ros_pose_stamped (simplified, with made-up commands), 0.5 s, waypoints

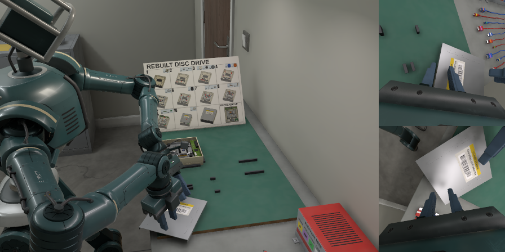R 374 -247 68, 13 13 -98, 70 69 18, 30. L 435 -105 38, 43 -50 -76, -47 -83 28, 30. Base. Camera 341 -1009 762, 11 88 -47, 99 -15 -3
right_pose: {position: {x: 0.3736, y: -0.2470, z: 0.0684}, orientation: {x: 0.382, y: 0.919, z: 0.086, w: 0.033}}
right_gripper: {position: 0.0300}
left_pose: {position: {x: 0.4352, y: -0.1054, z: 0.0378}, orientation: {x: 0.917, y: -0.194, z: 0.278, w: 0.212}}
left_gripper: {position: 0.0300}
base: {forward: 0.0000, left: 0.0000, turn_left: 0.000}

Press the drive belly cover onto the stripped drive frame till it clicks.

right_pose: {position: {x: 0.4159, y: -0.2588, z: 0.0711}, orientation: {x: 0.590, y: 0.807, z: 0.009, w: 0.004}}
left_pose: {position: {x: 0.4352, y: -0.1055, z: 0.0387}, orientation: {x: 0.917, y: -0.194, z: 0.278, w: 0.212}}
base: {forward: 0.0000, left: 0.0002, turn_left: 0.000}
